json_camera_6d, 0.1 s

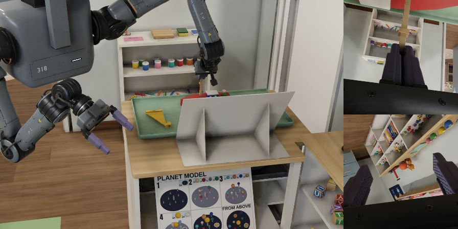R -160 70 1330, 74 66 -7, 61 -63 48, 94. L 137 -177 2055, -13 30 95, -98 8 -15, 8. Base. Camera 1746, 0 -88 -48
{"right": {"position": [-0.160, 0.070, 1.330], "rotation": [-0.273, 0.404, 0.873, 0.610, -0.629, 0.482], "gripper": 0.094}, "left": {"position": [0.137, -0.177, 2.055], "rotation": [0.120, 0.952, -0.282, -0.985, 0.078, -0.155], "gripper": 0.008}, "base": [0.000, 0.000, 0.000]}

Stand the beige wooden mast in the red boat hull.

{"right": {"position": [-0.160, 0.070, 1.330], "rotation": [-0.273, 0.404, 0.873, 0.610, -0.629, 0.482], "gripper": 0.094}, "left": {"position": [0.137, -0.173, 2.058], "rotation": [0.120, 0.952, -0.282, -0.985, 0.079, -0.155], "gripper": 0.000}, "base": [0.000, 0.000, 0.000]}
